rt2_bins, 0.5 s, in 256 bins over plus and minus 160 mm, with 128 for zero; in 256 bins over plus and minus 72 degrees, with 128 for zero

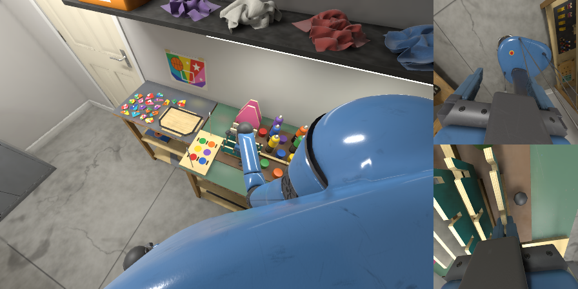R 430 -363 925, 0 0 -100, -62 79 0, 8. L 172 220 885, 0 0 -100, 5 -100 0, 94. Base. Head -28 58. Camera 91 -32 1741, 47 -25 -85, -47 -88 0

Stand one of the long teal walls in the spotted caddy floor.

0 134 136 173 128 127 137 255 128 128 128 128 128 128 0 128 128 128 128 128
